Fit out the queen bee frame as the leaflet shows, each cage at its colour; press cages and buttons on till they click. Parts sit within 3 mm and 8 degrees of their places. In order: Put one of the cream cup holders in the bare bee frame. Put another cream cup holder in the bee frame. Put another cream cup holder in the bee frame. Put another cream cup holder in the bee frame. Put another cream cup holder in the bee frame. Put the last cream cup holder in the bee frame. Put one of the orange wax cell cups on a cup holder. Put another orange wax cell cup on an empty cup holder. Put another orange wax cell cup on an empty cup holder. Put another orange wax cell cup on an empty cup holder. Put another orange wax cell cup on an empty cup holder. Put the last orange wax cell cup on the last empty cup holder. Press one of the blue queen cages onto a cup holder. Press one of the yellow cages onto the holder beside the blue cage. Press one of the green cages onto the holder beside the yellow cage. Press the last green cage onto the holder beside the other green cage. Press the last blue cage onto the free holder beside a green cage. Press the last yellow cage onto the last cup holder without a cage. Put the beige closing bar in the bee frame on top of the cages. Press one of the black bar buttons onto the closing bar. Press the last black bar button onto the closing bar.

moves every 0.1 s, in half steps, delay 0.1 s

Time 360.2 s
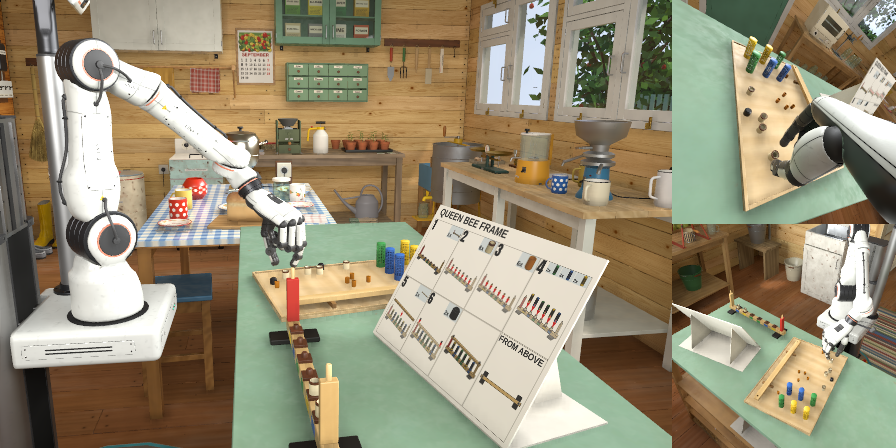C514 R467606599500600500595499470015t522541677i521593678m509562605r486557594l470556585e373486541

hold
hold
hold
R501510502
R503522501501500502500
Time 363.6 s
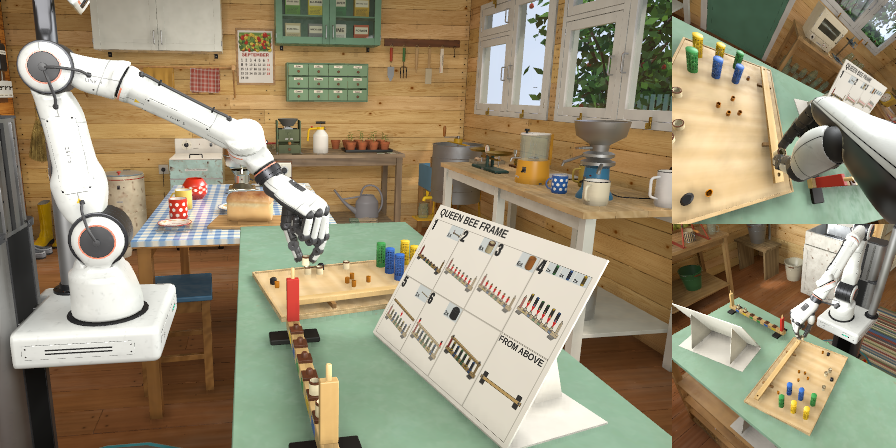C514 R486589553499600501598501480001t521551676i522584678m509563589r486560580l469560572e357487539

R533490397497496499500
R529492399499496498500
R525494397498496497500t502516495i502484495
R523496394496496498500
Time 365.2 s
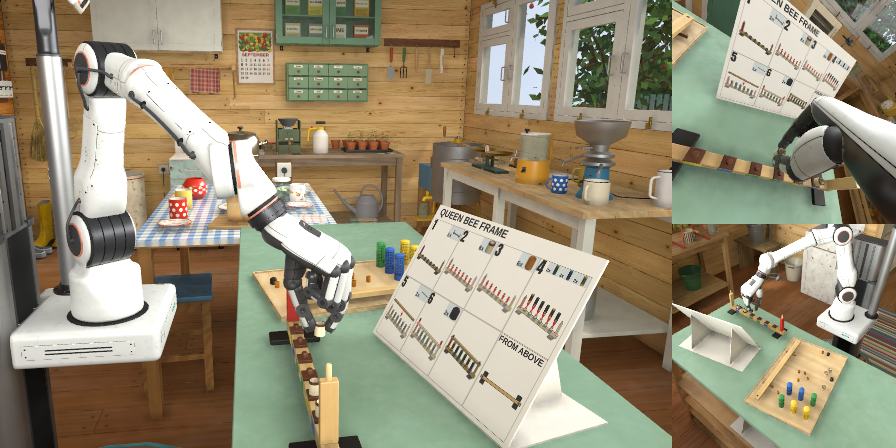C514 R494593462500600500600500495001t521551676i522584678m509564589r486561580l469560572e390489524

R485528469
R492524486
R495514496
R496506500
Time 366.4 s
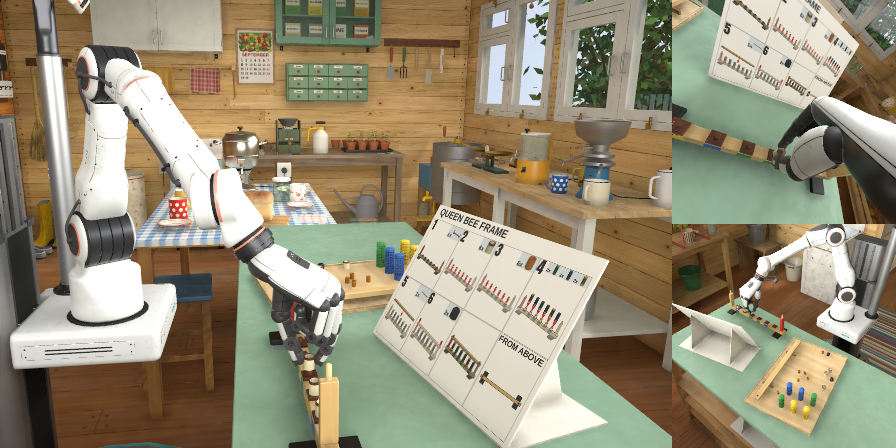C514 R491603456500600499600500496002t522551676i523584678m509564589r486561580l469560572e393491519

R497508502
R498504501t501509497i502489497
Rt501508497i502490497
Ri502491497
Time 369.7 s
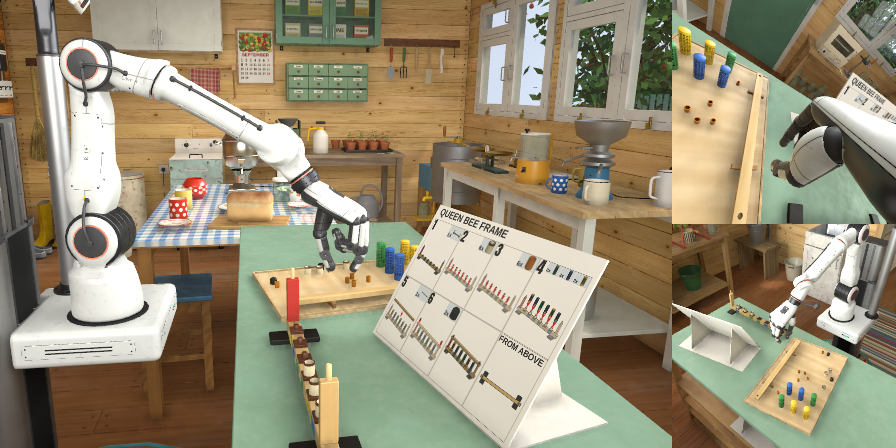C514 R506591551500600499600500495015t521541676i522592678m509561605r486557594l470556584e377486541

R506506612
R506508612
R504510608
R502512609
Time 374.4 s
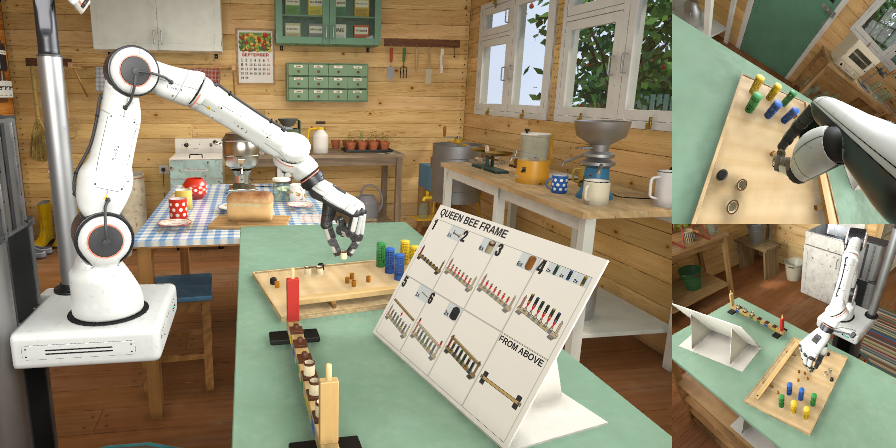C514 R506597595500600501600500498002t521549676i523581678m509562593r486558582l470558574e389488549

R491480395498498501500m500501497r500502498
R491482395t502512497i502488496r499502498l499501499
R491484395498498501500t501510497i501490496m500502498r499502499
R490486398t501509498i501491497r499502499
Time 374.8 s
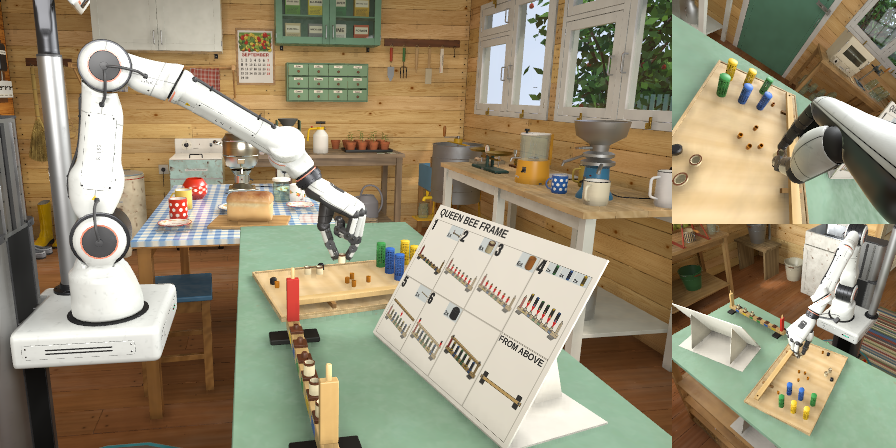C514 R505593572500600501600500499003t522548676i523581678m509563590r486560580l468559572e380486543

R491488395497498499500t501508498i501493498
R490488393497498499500t501509497i501491497
R488490394497496499500
R487492395t501510497i502490497
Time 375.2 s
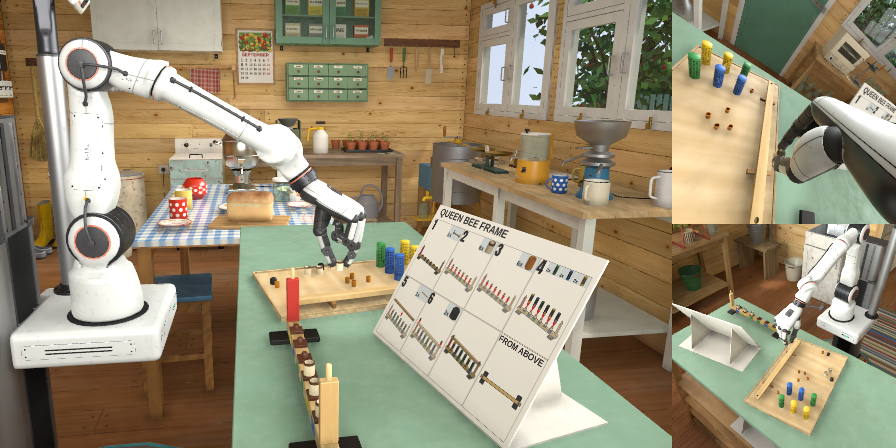C514 R503591548500600501600500502004t522548676i523582678m509564589r485561580l468559572e374486541

R485494394t501512497i502489497l501500500
R487494395497498502500t501516496i502486496
R484496395497496502500i502485495
R481498394t502512496i502487495
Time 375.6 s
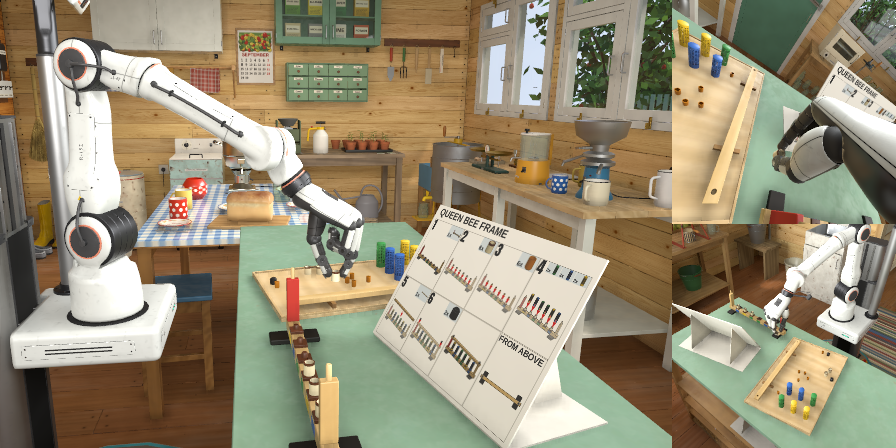C514 R501590525500600501600500504002t521549676i522582678m509564589r485561580l469559572e374486541

R481500394497498499500t502509498i502490497
R479502395497496499500t501506498i501493498
R477506394
R473508397498498501500t500506498i500494498m500500501
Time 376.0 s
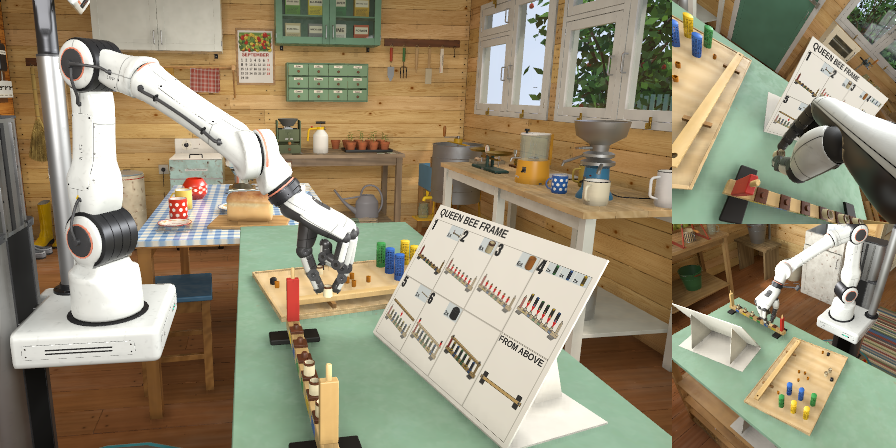C514 R497590501501600501600499506004t522548676i523582678m509564589r485561580l469559572e378486538

R473512399497498502500t501505499m500499502r500500501l501500501
R472516402497498502500t501506498i501494498l501499501
R471520412498498501500t501508498i501493498
R474526424i501492498r500500499l501500500
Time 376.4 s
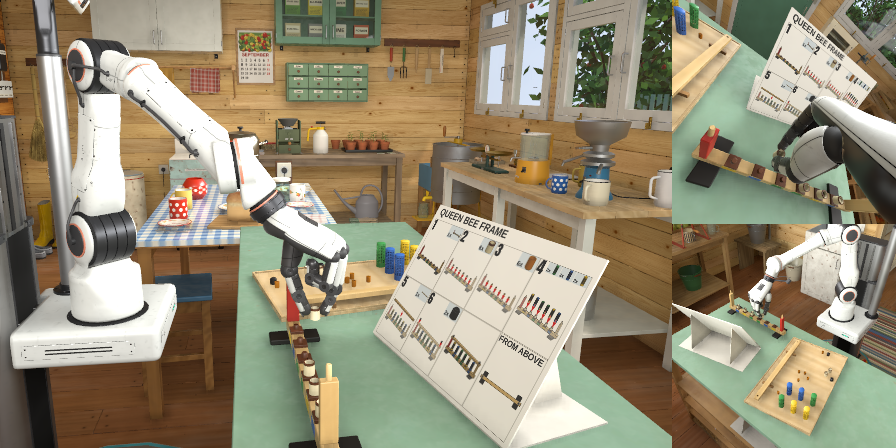C514 R492593480500600501600500508003t522548676i522582678m509563590r485561581l469559573e384487532

R478528443498498501500t501511497i502490497m500501499
R485528469i502489496l500501499
R492522486t501509498i502490497r500501499
R496514498i501491497
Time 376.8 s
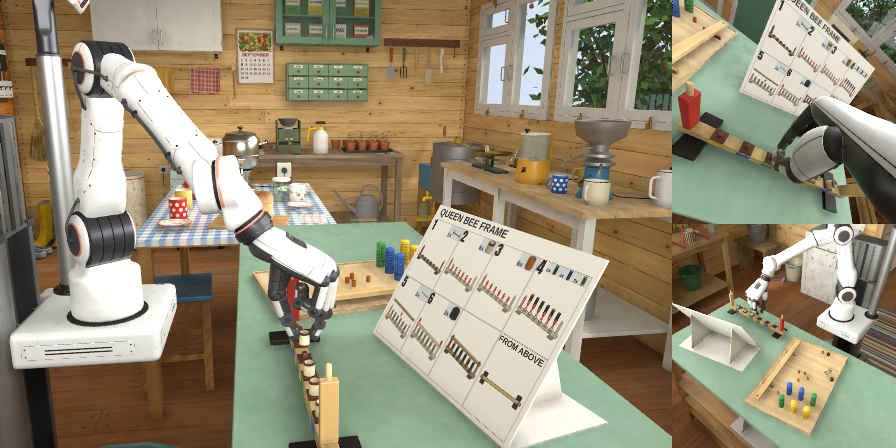C514 R489599471500600500600500509003t522548676i523582678m509564590r486561580l469559572e388488527

R498506501t501510497i501490497
hold
Rt500508498i501492498m500500499
hold
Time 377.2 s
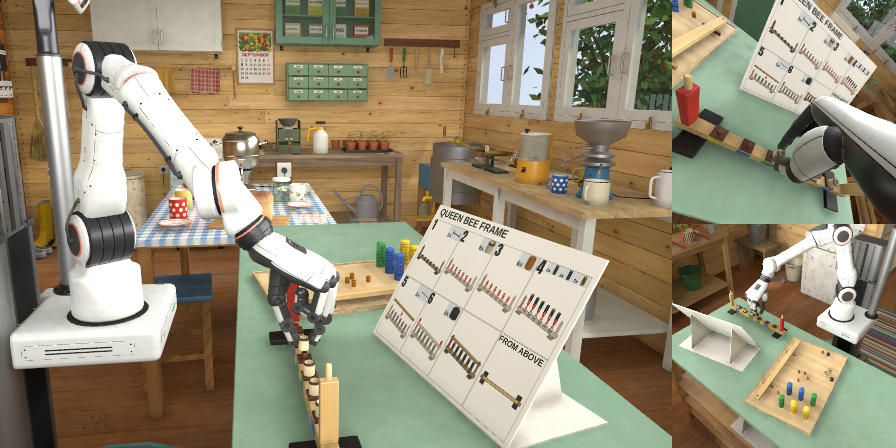C514 R489600471500600500600500509003t522549676i522582678m509564589r486561580l468560572e388488526

Rt500507498
R497500502t501505499i501494498m500500501
R498506501t501504499i501495498m500499503r500499501l501499502
R499512503t501503499i501497499m500499504r500498503l501498503
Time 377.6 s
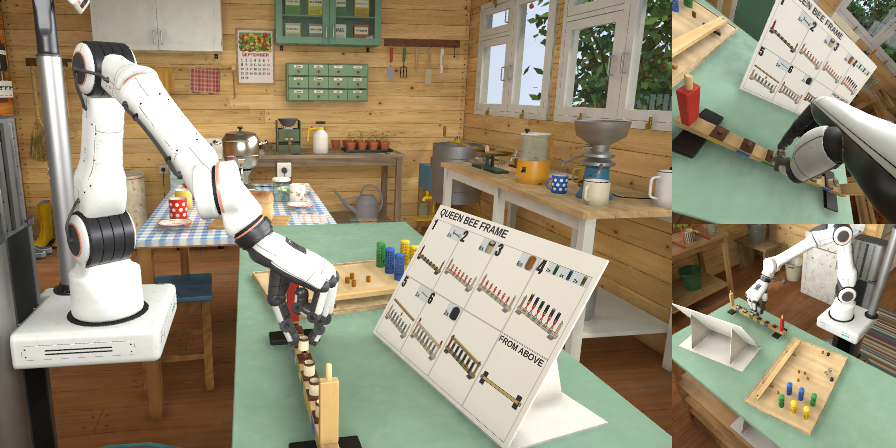C514 R489600471500600500600500509004t522548677i523582678m510564590r486561580l469559573e388488526

R499516503i500497499m500499505r500498505l501498504
R497516502t501507498i501494498r500499503
R497512502t501509498i501491498m499500500r500501500l501501500
R498508501t501511497i502489497m500501497r500501497l501501498
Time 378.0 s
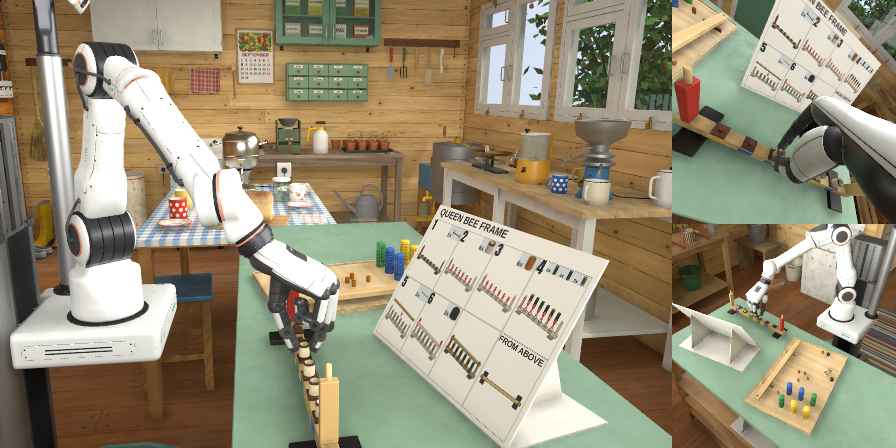C514 R489604471500600500600500509003t522548676i523582678m509563594r486559584l469558576e389489525

Rt501511497i502487496m500501496r500501496l501501497
Rt500509498i501490497m500501497r499501497l500501497
Rt500507498i500492497m500500498r499501498
Rt500506498i500494498
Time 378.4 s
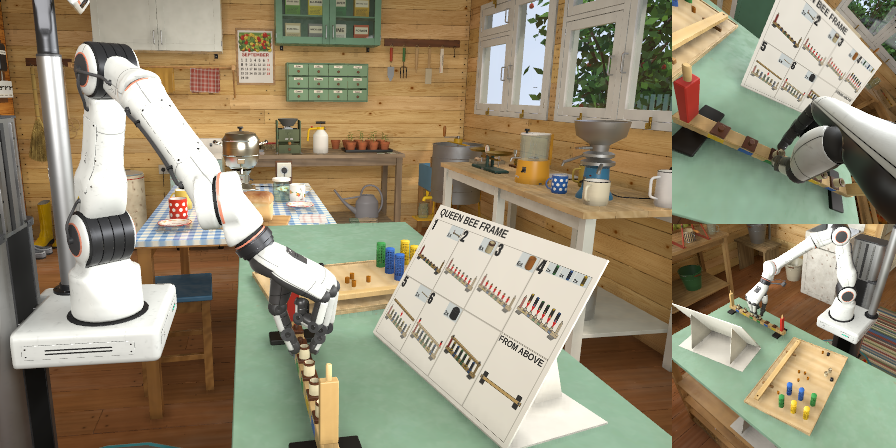C514 R489604471500600500600500509004t522548676i522582678m509564590r485561580l469559573e390489525

Rt500504499i500496499m500499500l500500501
Rt500502500i500499500m500500501
Rt500499500i500501500l501500500
Rt500499500m500501500l501500500
Rt500498500i500501500
R497500502499502498500t500498500i500502500
R497498502t500494500i499507500m500499502r500499502l500499502
R498484504500500500500t500494500i499511499m499501505r500500505
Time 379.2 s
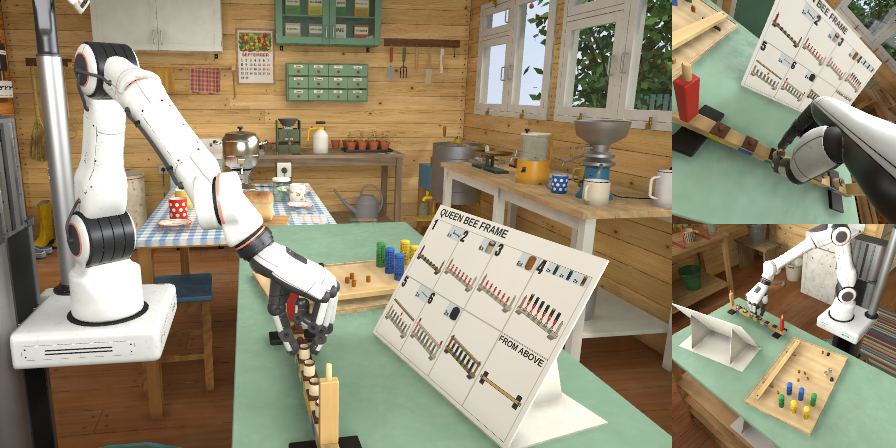C514 R489604471500600499600500508008t521545677i523585679m510565591r485561580l469559573e389489525

R501470506500498500500t500497500i499508499m499498508r501497508l501497505
R510458524500494500500i499503500m500499505r500499504l502496506
R518456548500490500500m500497507r500500503l501498507
R526458571500486500500m500498506r500500503l501500505
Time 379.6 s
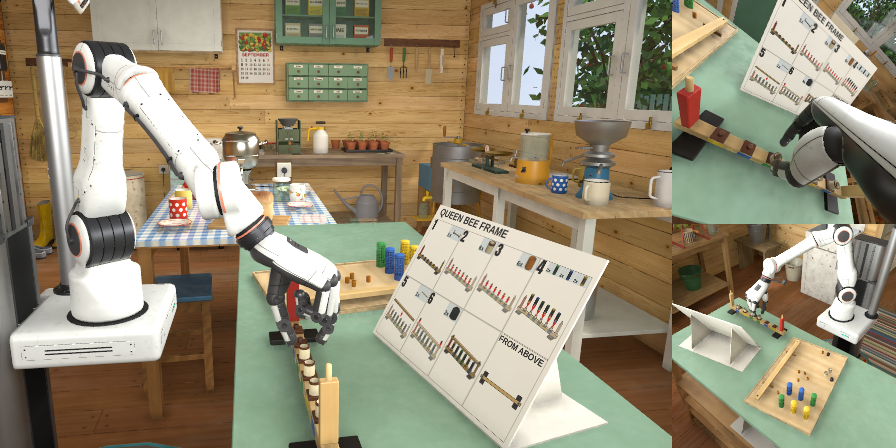C514 R491598474500600500599500511016t521541677i521594678m509563598r486559587l470555579e387488529

R529466588500482500500l500501504
R528474598500478500500m500500503r500500503
R522480604502478499500m500501502r500500503
R517484607503478501500i500499500r500499502l501500501
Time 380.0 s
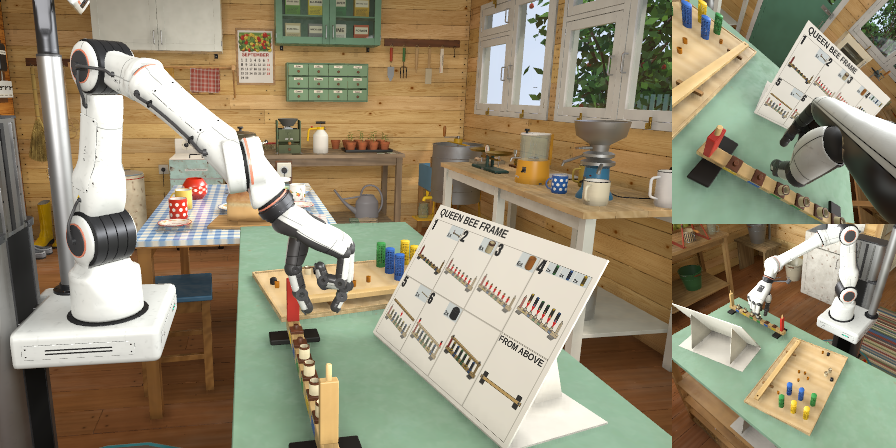C514 R497591494500600499597500525015t521541677i521593678m509561604r486559591l469556584e384487534

R510490607503476501500r500499502
R504492608502476499500r500499501
R499496612502476499500r500499501
R493498610502476499500
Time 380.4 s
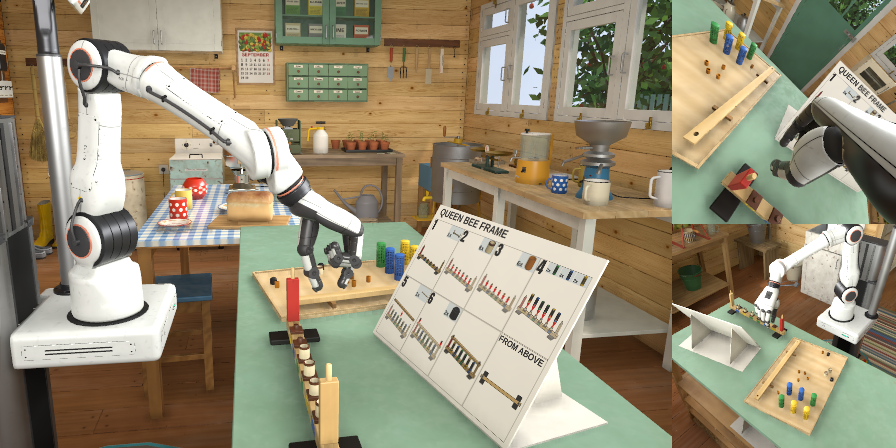C514 R499589517500600498591501542015t521541677i521593678m509561605r486558593l470556585e381486538

R489500608504476500500
R486500610504476500500
R481504609503478501500
R477506611502478499500
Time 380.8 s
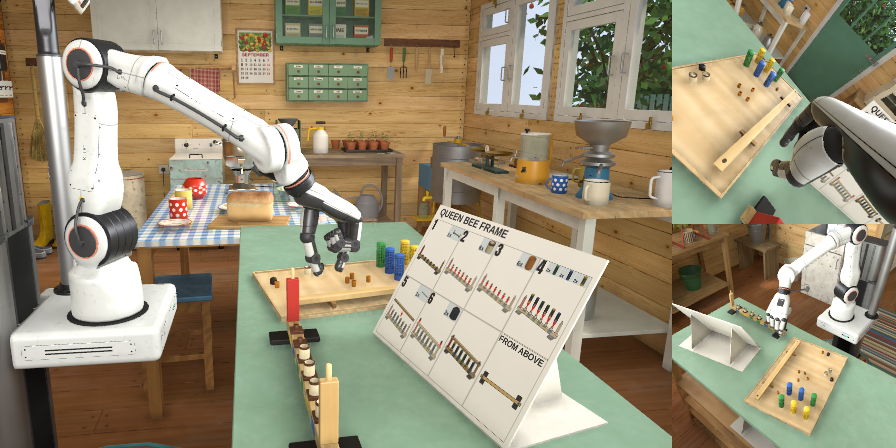C514 R497589541500600499582501557015t521541677i521593678m509561605r486557594l470556585e377486540

R476506609502476499500
R476510605503476501500
R474512606504476500500
R472514607504476500500
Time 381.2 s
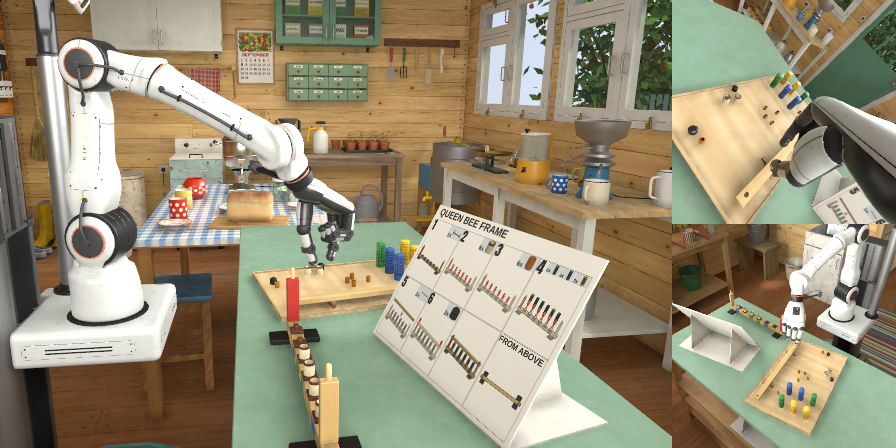C514 R492591564500600498571501571015t521541677i521593678m509561605r486557594l470556585e375486541

R472516607503478501500
R474520606503478501500
R476522605504476500500
R478526601504478500500
